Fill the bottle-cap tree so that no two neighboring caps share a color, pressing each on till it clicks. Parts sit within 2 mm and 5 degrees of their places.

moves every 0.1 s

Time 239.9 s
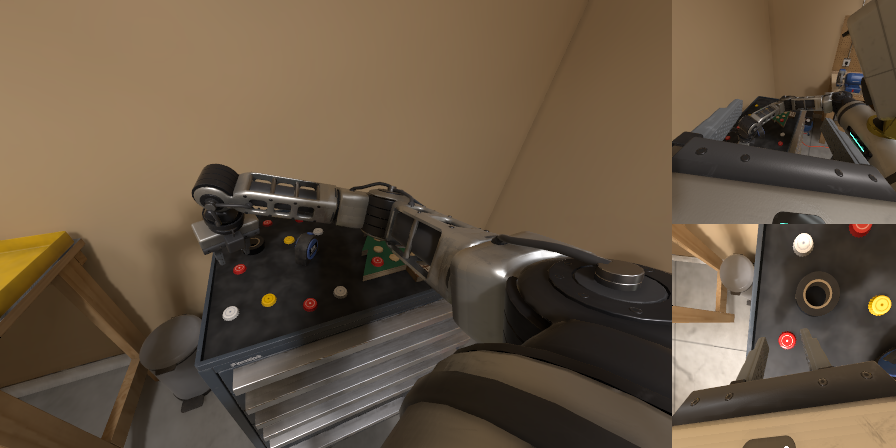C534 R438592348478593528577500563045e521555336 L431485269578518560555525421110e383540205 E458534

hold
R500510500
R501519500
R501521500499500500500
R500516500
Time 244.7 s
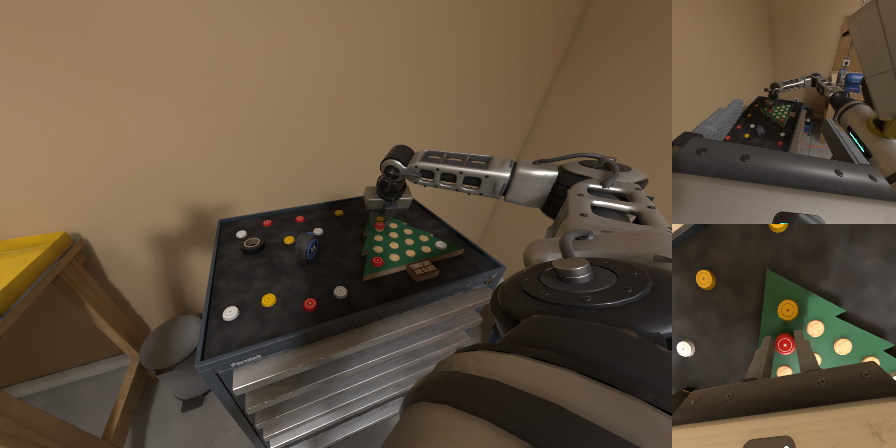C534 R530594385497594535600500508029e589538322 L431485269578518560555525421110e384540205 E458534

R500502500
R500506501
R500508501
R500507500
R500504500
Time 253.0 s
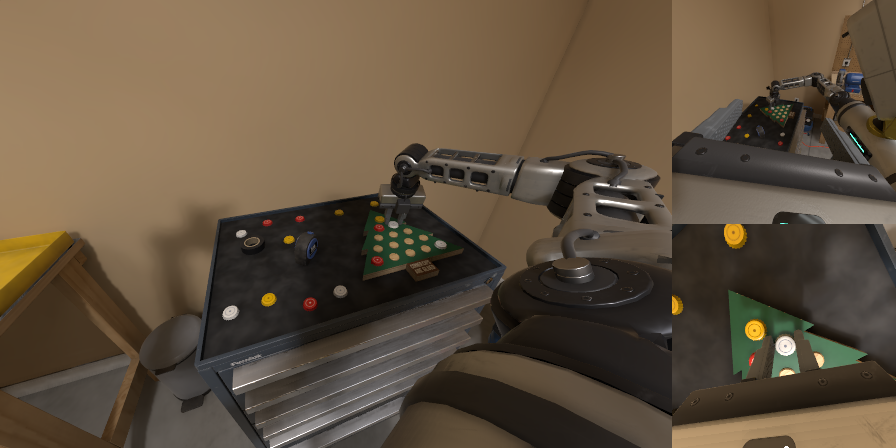C534 R541596390500595530600500498028e590537321 L431485269578518560555525421110e384540205 E458534

R500513500
R500517500
R500518500
R500509500
R500500500
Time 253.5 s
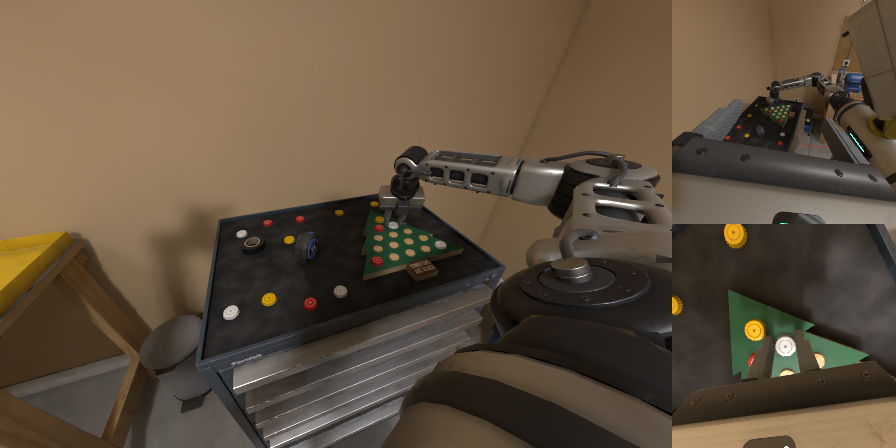C534 R541596390500595530600501498029e590537321 L431485269578518560555525421110e384540205 E458534

R500498500
hold
R500497500
hold
R500498500500500499510
R500498500500500499508
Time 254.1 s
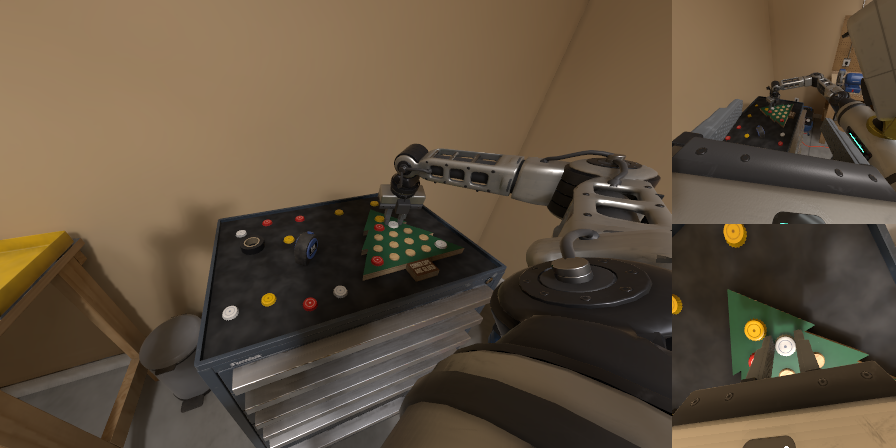C534 R541596390500595530600500498038e590537320 L431484269578518560555525421110e383539205 E458534

R500499499
hold
R500500499
R499492499
R497484496499499500500
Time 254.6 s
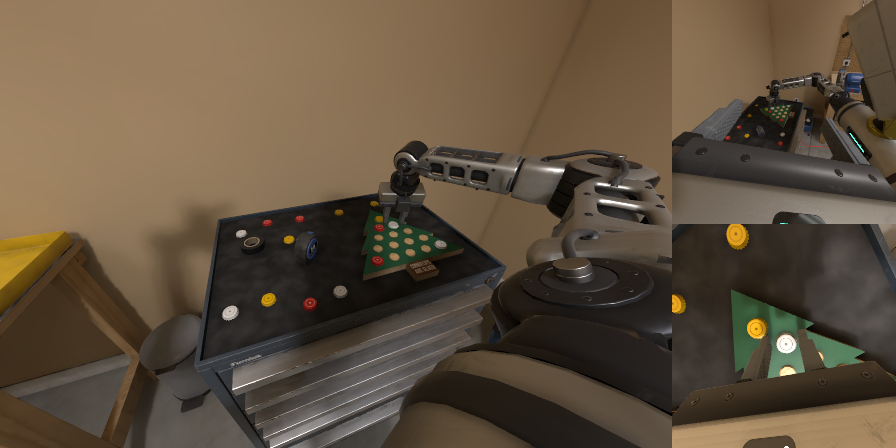C534 R541593389501596530600500498036e590536320 L431484269578518560555525420110e384540205 E458534

R489482484499495500500
R480484472499492500500
R474488463498490500500
R471493459498489500500
R469497458498488499500
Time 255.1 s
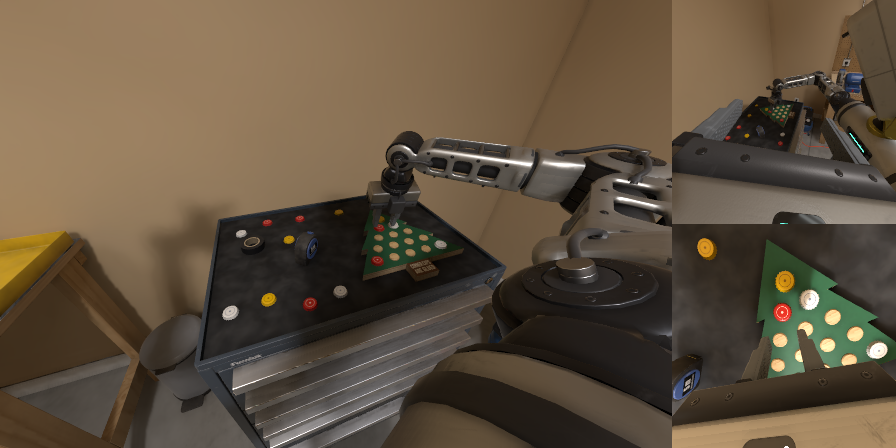C534 R529587372496596527599500515036e592534318 L431484269578518560555525420110e383540205 E458534

R469499457498488499500
R469500456498488500500
R469501456497488500500
R469502457497488500500
R468503457498488500500
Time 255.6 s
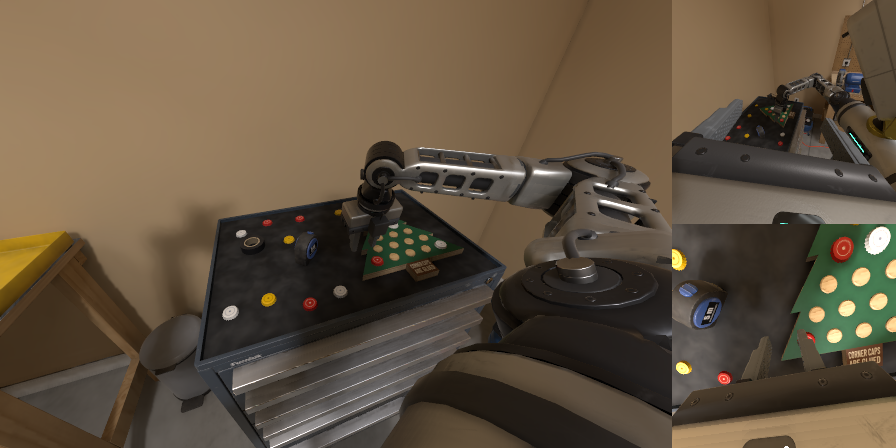C534 R513587349492597522593499536036e588537322 L431484269578518560555525420110e384540205 E458534

R469504457498488499500e480512517
R471507459498489499500e477514517
R477512468498491500500
R484518477498494500500
R492516488499497500500
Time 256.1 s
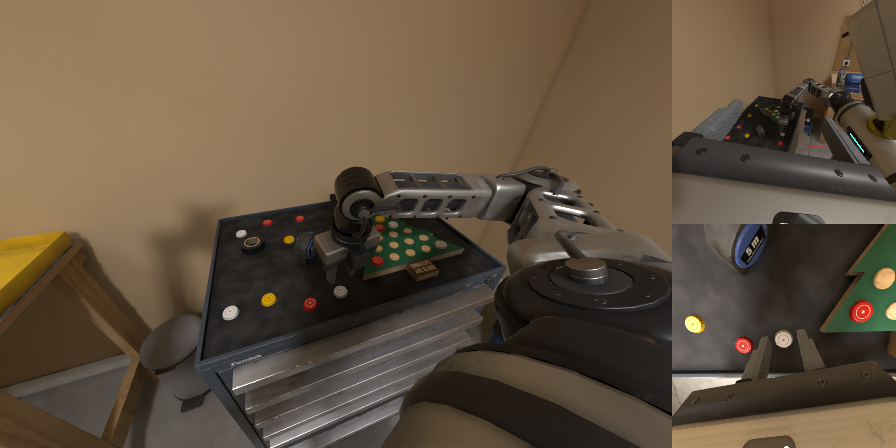C534 R500593331490598518586500551036e578544329 L431485269578518560555525421110e384540205 E458534

R497512496
R500506500
hold
hold
hold
R500508500500500500511
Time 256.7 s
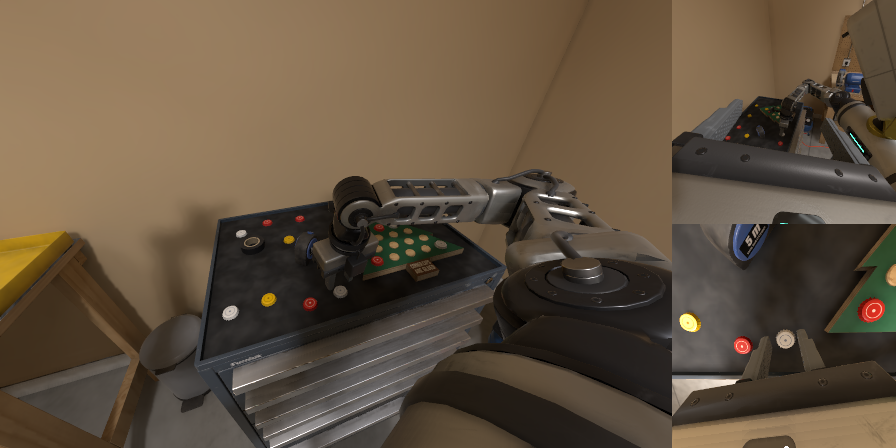C534 R500595331489598518586500551036e578546329 L431484269578518560555525421110e384540205 E458534

R500515501
R500514501
R500509500
hold
hold
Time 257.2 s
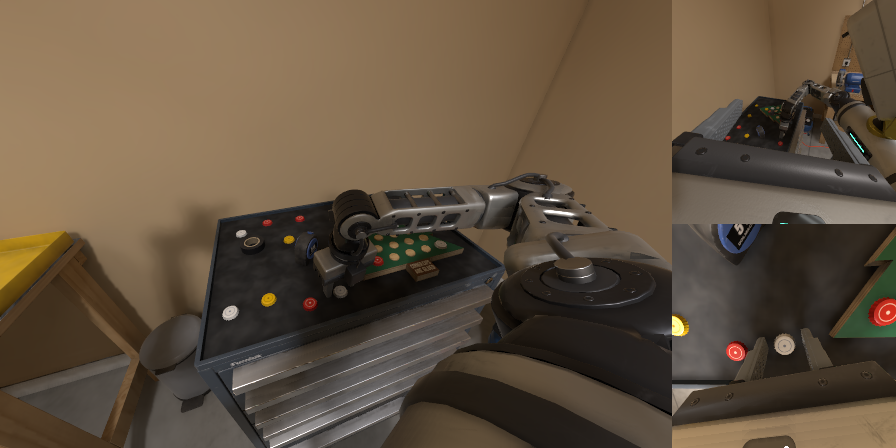C534 R500601331490598518586500551047e578547329 L431485269578518560555525421110e383540205 E458534

R500500500
hold
R500500500500500500460
R500500500500500500460
R500500500500500500470
hold
R500499500
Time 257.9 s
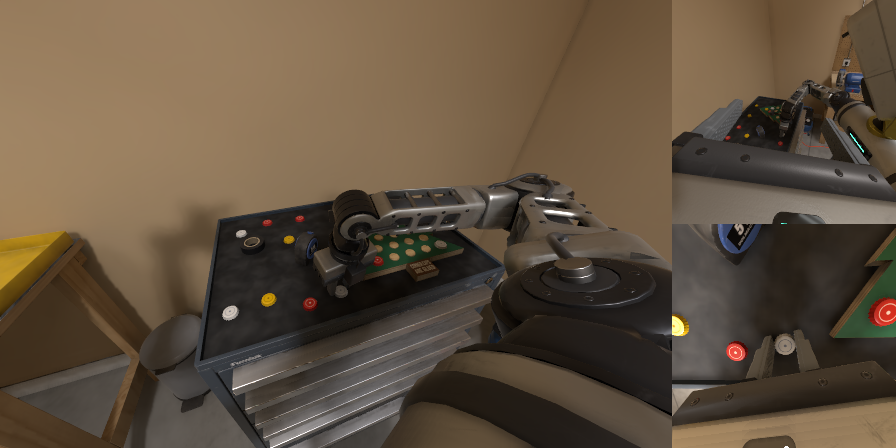C534 R500601331489598518586500551028e578547329 L431485269578518560555525421110e383540205 E458534

R500492500
R501484501
R505476508500502500500
R511472516500505500500
R518477527500508500500
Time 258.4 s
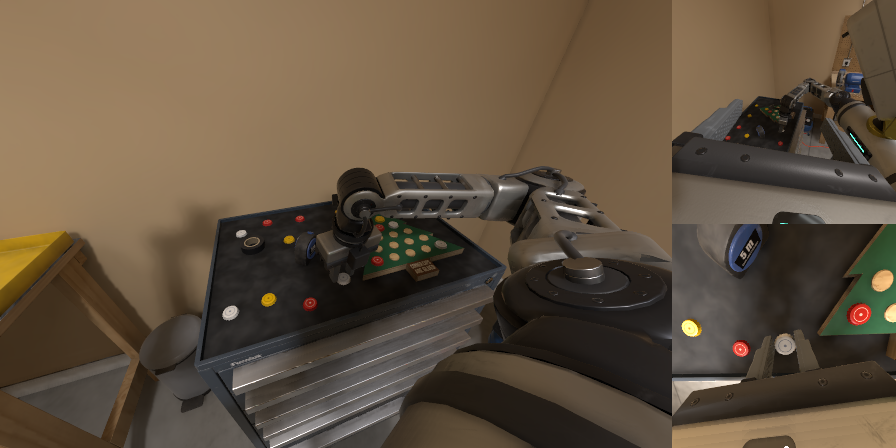C534 R502591335490598518588500548028e580544328 L431485269578518560555525421110e384540205 E458534

R523485536500510500500
R526491540500511500500
R527496541500512500500
R527499541500512500500
R526500541500512500500
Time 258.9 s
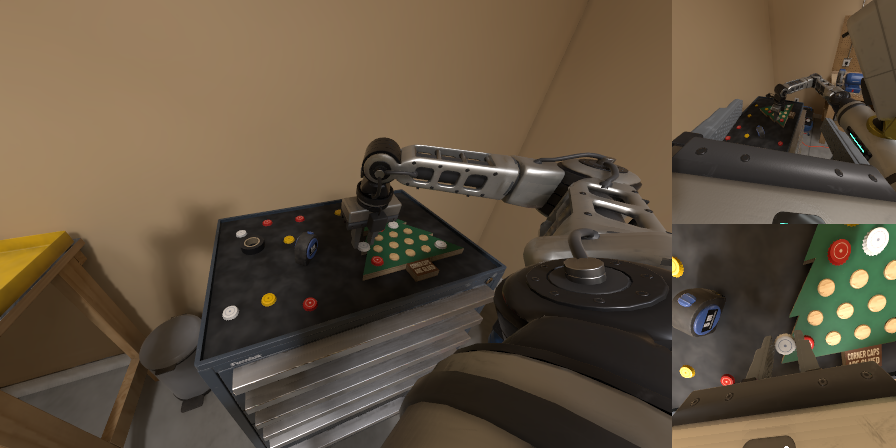C534 R516587355493598519596501529028e588538322 L431485269578518560555525421110e383540205 E458534

R526502540501512499500
R525505539501512499500
R521510531500510500500
R515513522500507500500
R508513511
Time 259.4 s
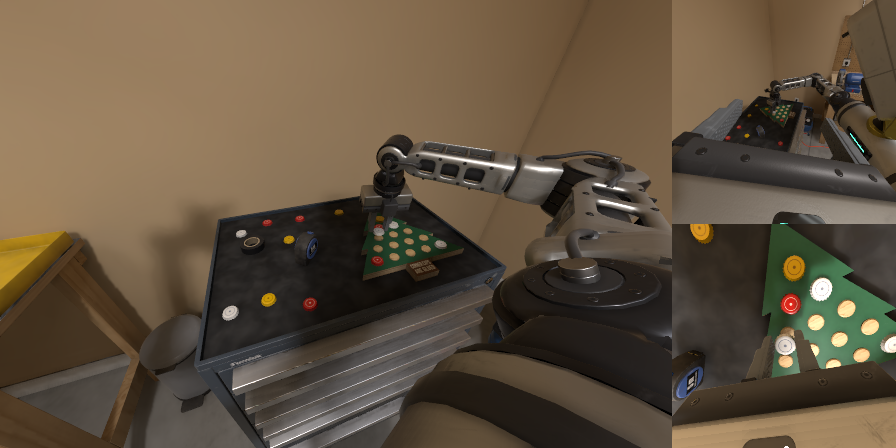C534 R527590373498598520599500511028e588537322 L431485269578518560555525421110e383540205 E458534

R502510504
R500506500
hold
hold
hold
R499503500
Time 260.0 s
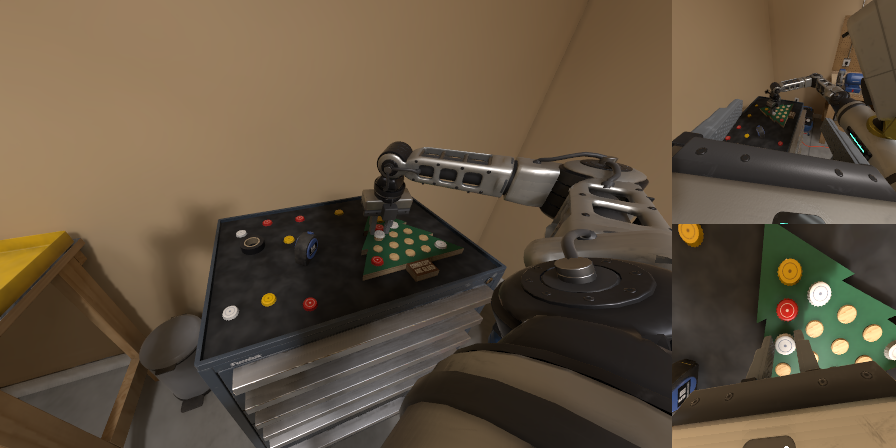C534 R528593374498598520599500510028e588538322 L431485269578518560555525421110e383540205 E458534

R499506500
R500507499
R500506499
R500504500
hold
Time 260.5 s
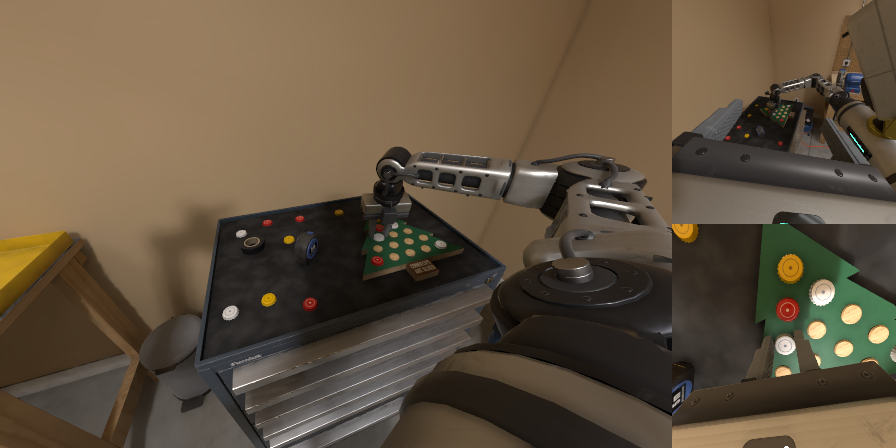C534 R528596374498598521599500510028e588538322 L431485269578518560555525421110e383540205 E458534

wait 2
R500507500
R500512500
R500516500
R500517500
R500509500
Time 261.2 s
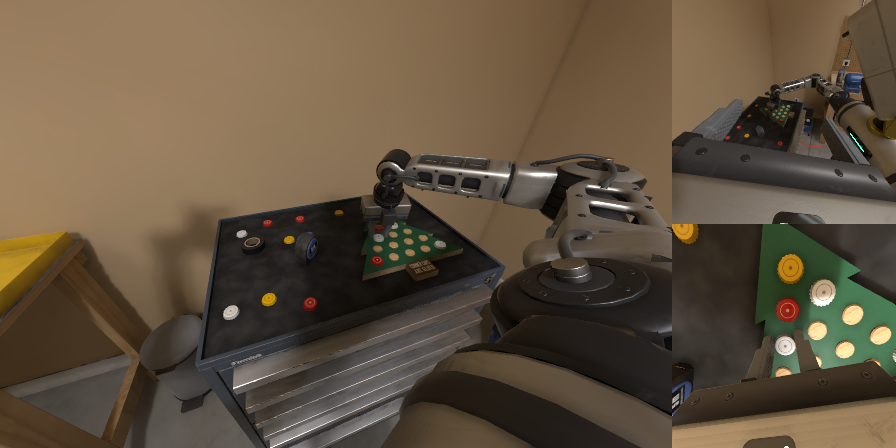C534 R528597375498598522600500510029e588538323 L431485269578518560555525421110e384540206 E458534

R500499499
R500498499
R500497500
R500497500
hold
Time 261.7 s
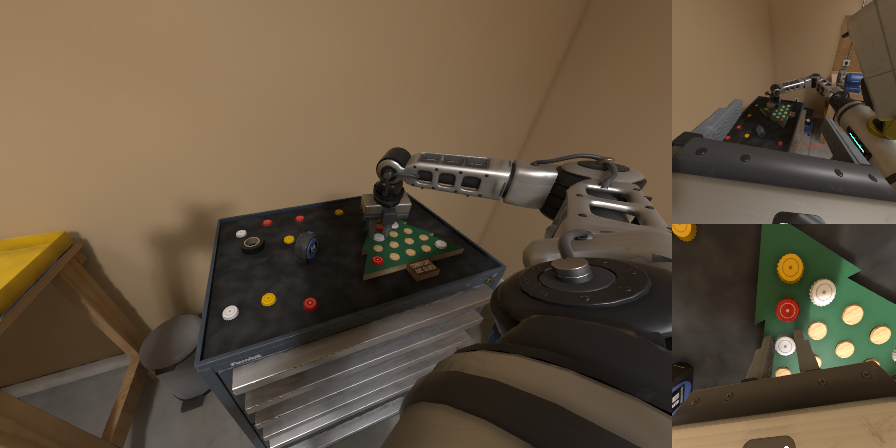C534 R528596374498598520599500510028e588538322 L431484269578518560555525420110e384539205 E458534

hold
R500498500500500500510
R500498500500500500508
R500498500
R499492501
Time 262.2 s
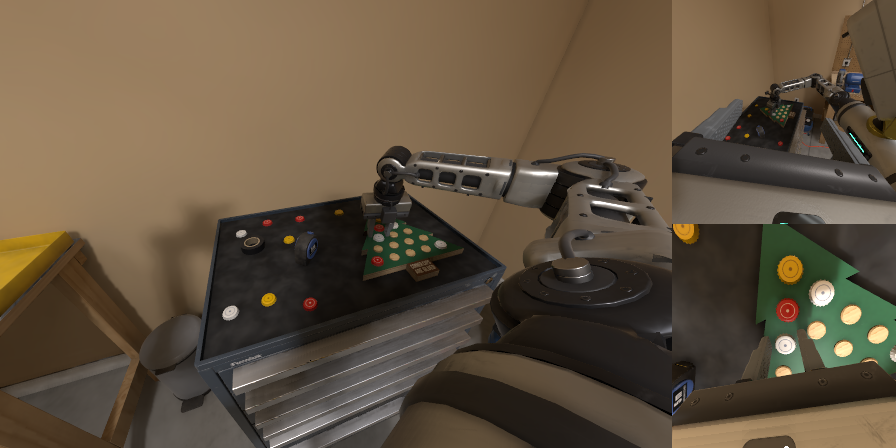C534 R528595374498598520599500510036e588538322 L431484269578518560555525421110e384540205 E458534

R497484504501500500500
R490481515502498500500
R482483527504497500500
R474489538505496501500e471512521
R471493543506495501500e465513522
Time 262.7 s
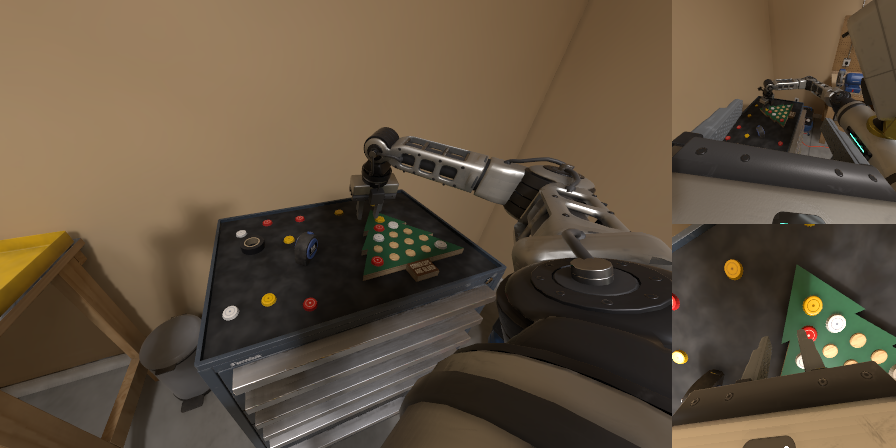C534 R519587387495596526599501515036e580542328 L431485269578518560555525421110e383540205 E458534

R470496545507495501500e460513522
R470501545507495501500
R469504546507495501500
R471507544506496501500
R477513534505497501500
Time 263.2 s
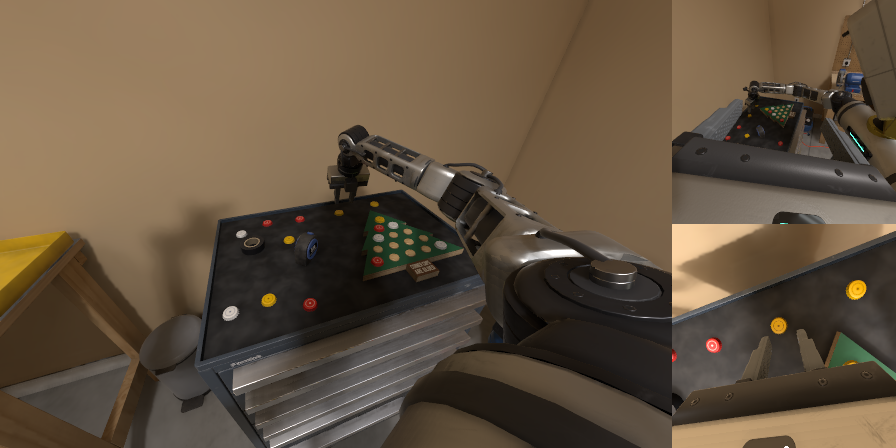C534 R503588410491593535597501523036e558548337 L431485269578518560555525421110e384540205 E458534

R486518522504497501500
R494517511
R498513504502500500500
R500507501
R500503500
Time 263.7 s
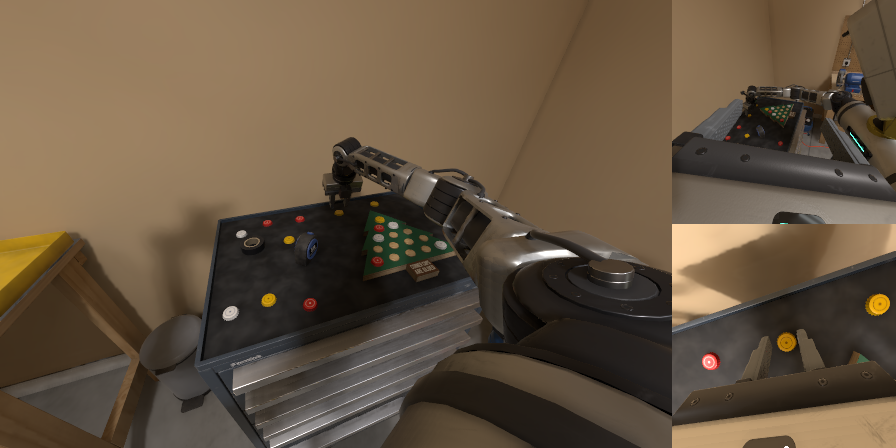C534 R500595414490592538597500525036e552551338 L431485269578518560555525421110e384540205 E458534

hold
hold
R500508500500500500511
R500515501
R500515501
R500509500
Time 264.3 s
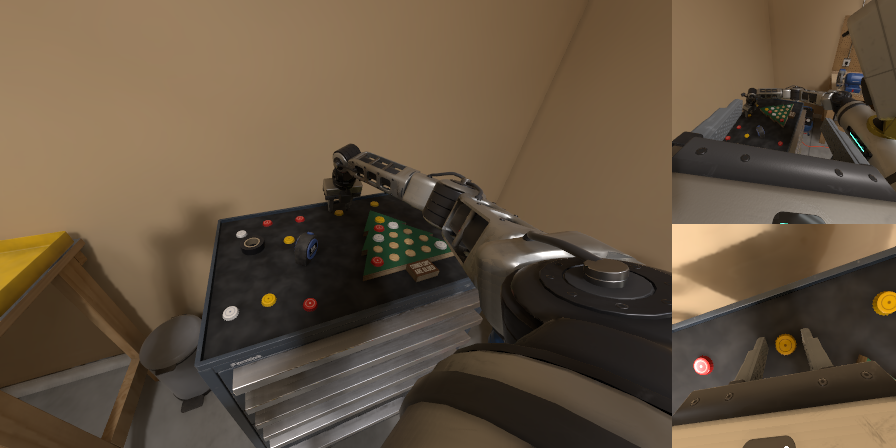C534 R501600414490592538597500525047e552552338 L431485269578518560555525421110e383540205 E458534

R500504499
hold
hold
R500500500500500500460
R500500500500500500460
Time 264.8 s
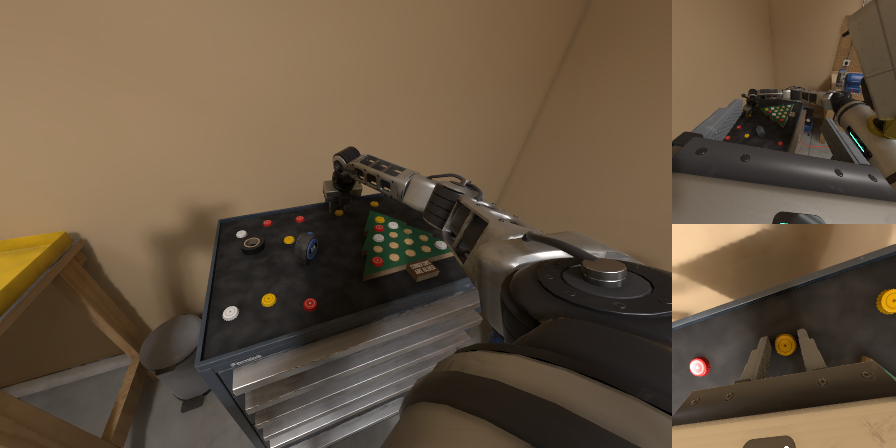C534 R501601414490592538597500525029e552553338 L431485269578518560555525421110e384540205 E458534

R500500500500500500461
hold
R500498500
R500491500
R502483499
R508475493500501500500
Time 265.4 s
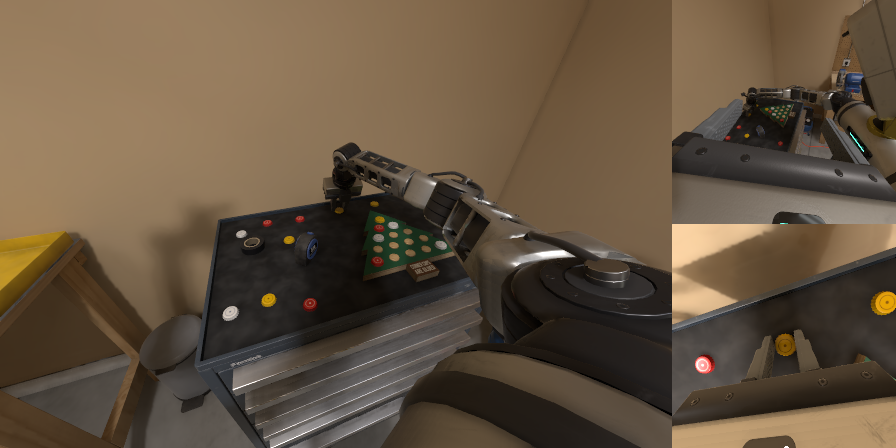C534 R501598414490592538597500525029e552551338 L431485269578518560555525421110e384540205 E458534

R516472486500503500500
R525477477500505500500
R532486470499506500500
R535494466499507500500
R536497465499507500500
